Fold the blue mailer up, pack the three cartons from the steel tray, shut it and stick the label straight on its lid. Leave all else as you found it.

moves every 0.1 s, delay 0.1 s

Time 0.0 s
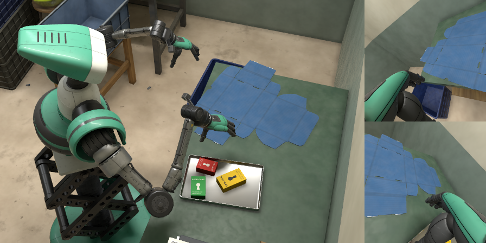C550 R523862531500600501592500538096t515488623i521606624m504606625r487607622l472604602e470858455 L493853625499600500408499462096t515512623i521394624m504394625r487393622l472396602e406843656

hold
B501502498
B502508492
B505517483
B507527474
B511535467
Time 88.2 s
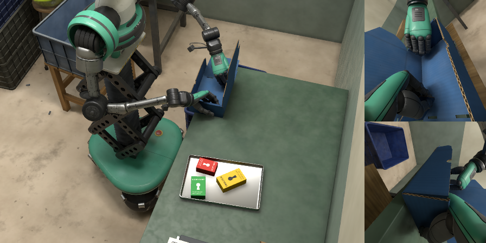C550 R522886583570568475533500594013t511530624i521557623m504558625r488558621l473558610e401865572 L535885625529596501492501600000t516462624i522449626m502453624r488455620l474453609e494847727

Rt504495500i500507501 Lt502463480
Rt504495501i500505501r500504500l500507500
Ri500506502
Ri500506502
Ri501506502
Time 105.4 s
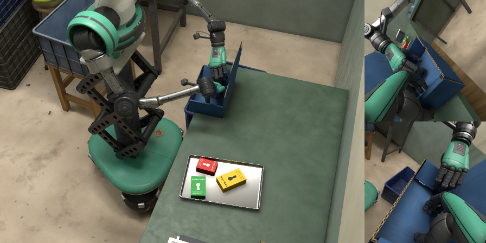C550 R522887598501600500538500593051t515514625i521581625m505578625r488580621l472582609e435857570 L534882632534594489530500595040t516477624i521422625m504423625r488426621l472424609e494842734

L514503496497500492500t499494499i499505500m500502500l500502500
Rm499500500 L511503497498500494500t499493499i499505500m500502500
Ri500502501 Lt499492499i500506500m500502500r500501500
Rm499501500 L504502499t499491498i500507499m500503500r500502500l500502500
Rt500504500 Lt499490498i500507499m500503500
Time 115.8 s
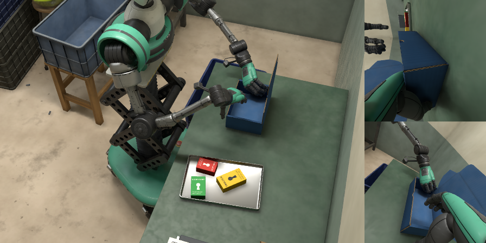C550 R538858563506600508558491581086t515497624i521597625m504597625r488597621l472597606e455858542 L577885609573565476531500595004t515465624i521447625m505446624r488447621l473447609e516846718

Li498523488l500502499
L501501499
hold
hold
R499499498 L500500500500500500500t503465483i498522489m500507497r500503499
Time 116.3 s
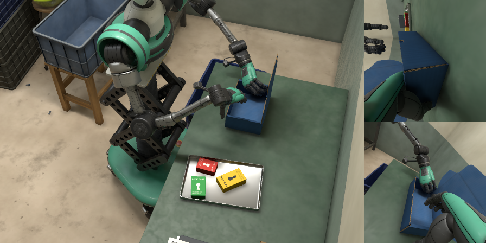C550 R538858563506600508558490581086t515497624i521597625m504597625r488597621l472597606e454858542 L577885609573565476531500595004t515465624i521447625m505446624r488447621l472448609e516846718

R496499487499501501500 Lt501482494i499511496m500503499r500501500l501501500
R491498471497503503500e490490481 Lt500501500i499500500m501500500r501500500l500499500
R484496448495505505500e483482467 L500500500i500499500m500499500r500499500
R477494428494506506500e475471456 Lt500501500i500498500m500498500r500498500l500498500
R472493413493507507500e470464454 Lt500501500i500498500m500497500r500497500l500498500
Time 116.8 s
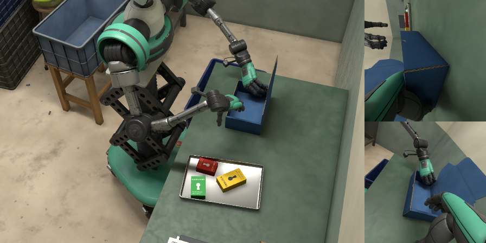C550 R534857549502600502562497578086t515497624i521597625m504597625r488597621l472597606e451854535 L577885609572565476531500595008t515468624i521446626m505445625r488446621l472446609e516846718

R471492408492508508500e471459458 Lt500502500i500497500m500496500r500496500l500496500
R472492412492508508500 L499500499t500507499i500490499m500491500r500491500l500491500
R475493422493507507500e486468476 Lt500512499i500485499m500486500r500489500l500486500
R482495443494505505500e489473481 L499500498t500514500i500482500m500483501r500486500l499484501
R489497464496503504500e493480487 L500499499t500509500r500489500l500484500
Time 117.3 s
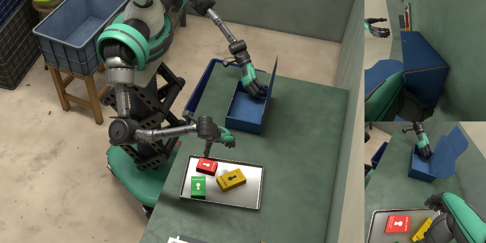C550 R521853505490599491571514569086t515497624i521597625m504597625r488597621l472597606e440836516 L577885608572565476531500595029t515477624i521433625m505433625r488435621l472434609e516846718

R495499483 L500494500m499493500r500490500l501489500
L501487502t500501500l501494499
R500500501499500500500 L500481503500500501500i500499500
R500500501 L499477503501500503500
L497473502503499507500
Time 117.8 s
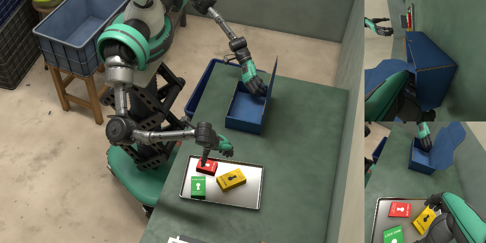C550 R519853499487598488572517567086t515497624i521597625m504597625r488597621l472597606e438831513 L577880609572565476531500595045t515483624i521424625m504423625r488423621l473421609e517845719

L495470502504499511500
L494470505503498514500
R500500501 L494471512502497516500
L494472528497495522500
L495473544493493528500
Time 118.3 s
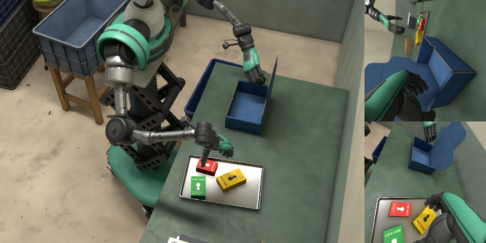C550 R519853499487598488572517567086t515497624i521597625m504597625r488597621l472597606e438831513 L573866612557580481528503596045t515483624i521423625m504423625r488423621l472421609e523838720

L496475557489491532500
L497477562488489533500e475450548
L499482554489490528500
L499488539492493520500
L500492528494495515500e488468516
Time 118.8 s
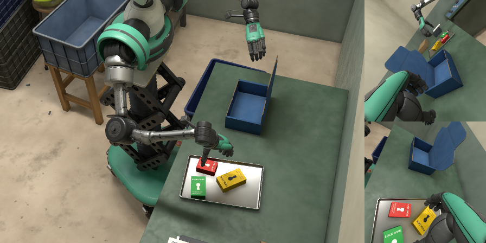C550 R519853499487598488572517567086t515497624i521597625m504597625r488597621l472597606e438831513 L569855638516594469505530595045t515483624i521423625m504423625r488423621l472421609e514817740

L501494524495495513500e487485511
L500494524495495512500e483507507
L499494526494496512500e478524505
L499493528494496512500e478531501
L500494526495496511500
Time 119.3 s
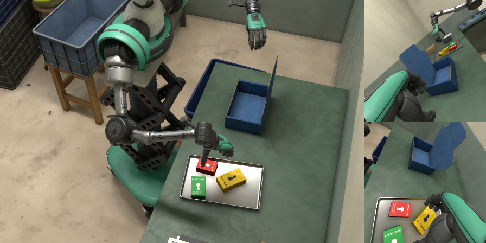C550 R519853499487598488572517567086t515497624i521597625m504597625r488597621l472597606e438831513 L568852650499592460490540591045t515483624i521423625m504423625r488423621l472421609e506814745

L500497516498497507500
hold
hold
L500499499500500500500
L500499500
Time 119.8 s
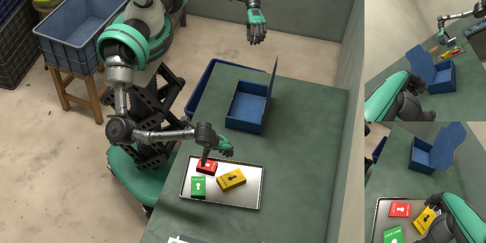C550 R519853499487598488572517567086t515497624i521597625m504597625r488597621l472597606e438831513 L567851656493590457483542589045t515483624i521423625m504423625r488423621l472421609e501821745

R500500500500501500500t500504500i500496500m500496500r500497500l500498501
R502501500500505500500t500507501i500497501m500498500
R504502499500510499500t500501500i500499500m500499500r500499500
R507503498499517498500t500504500i500498500m500499500r500499500
R510505497499525497500t501512500i500493500m500496500
R512507497499533496500t500499500i500499500m500498500 L500500500
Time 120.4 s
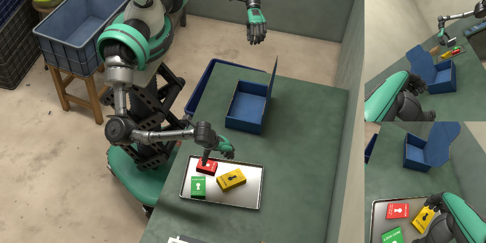C550 R521854498487599490580517557079t515501625i521594626m504595625r488595621l472595607e437832513 L567851656493590457483542589045t515483624i521423625m504423625r488423621l472421609e501821745

R514507497498540495500t500496500
R516508497498546495500
R517508497498550494500
R517509497498551494500e506517511
R517508497498551494500
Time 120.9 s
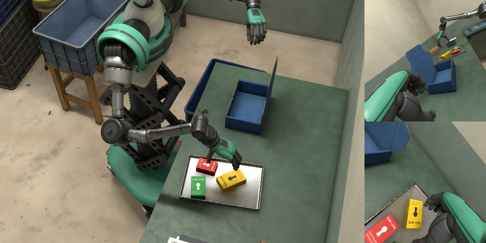C550 R528858497489599497599510491077t515501625i521593626m504593625r488594621l472595607e433837516 L567851656493590457483542589045t515483624i521423625m504423625r488423621l472421609e501821745

R517508497498549495500
R516507498498545495500
R514507498498539496500
R512506499498532497500
R509505499499524498500
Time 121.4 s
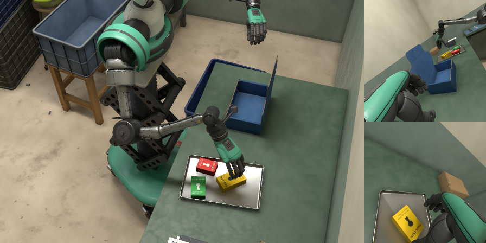C550 R536862496498600501563502422077t515501625i521593626m504593625r488594621l472595607e443845523 L567851656493590457483542589045t515483624i521423625m504423625r488423621l472421609e501821745

R506503500499516498500
R503502499499508499500
hold
hold
hold
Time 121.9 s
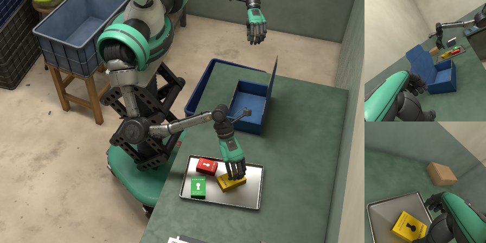C550 R539864496500600500541500409077t515501625i521593626m504593625r488594621l472595607e449847526 L567851656493590457483542589045t515483624i521423625m504423625r488423621l472421609e501821745

R500508501
R500518502
R499529502
R499534502
R500532501
R500527501
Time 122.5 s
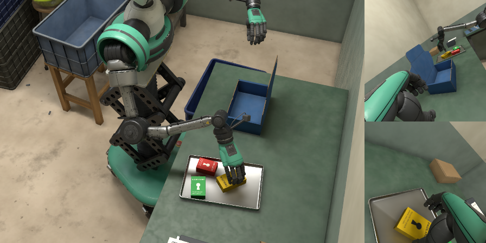C550 R539874496500600500541500409077t515501625i521593626m504593625r488594621l472595607e447849528 L567851656493590457483542589045t515483624i521423625m504423625r488423621l472421609e501821745

R500520501
R500515501
R500508500
hold
hold
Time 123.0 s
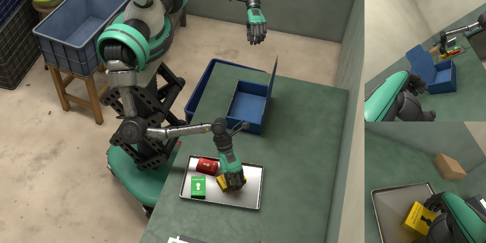C550 R539883496500600500541500409077t515501625i521593626m504593625r488594621l472595607e445852530 L567851656493590457483542589045t515483624i521423625m504423625r488423621l472421609e501821745

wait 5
Rt500504500i500496500m500494500r500494500l500488502
R500500500t500510500i500490500m500489500r500488500l500483502
R500501500t500510500i500489500m500488500r500488500l500485501
R500502500t500510500i500489500m500488500r500488500l500494500
Rt500509500i500490500m500501500r500500501l500498500
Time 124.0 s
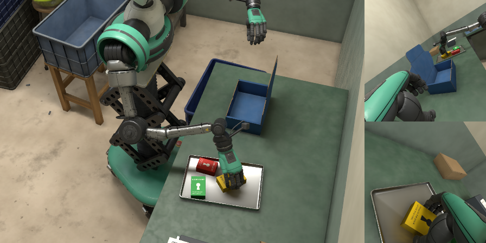C550 R539884496500600500541500409059t515510625i521583626m504583625r488583621l472578609e445852530 L567851656493590457483542589045t515483624i521423625m504423625r488423621l472421609e501821745

Rt500498500i500500499m500503500r500503500
R499501501t500503500i500500499m500499500r500499500
Rt500508499i500496499m500495499r500499499l500501500
R500495500t501512499i499493500m500494499
R500489500r500498500
